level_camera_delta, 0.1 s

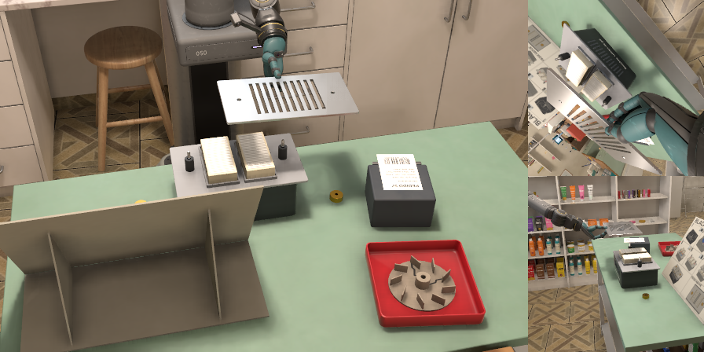R 26 760 1234, 18 -21 -96, 5 98 -21, 0, tips 13 34 104, 20 45 104, 5 46 105. Base. Camera 1748, 0 64 77, 100 0 0

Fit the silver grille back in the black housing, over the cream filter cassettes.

R448503468499501499500t507543465i494479488m497478486 B500500500
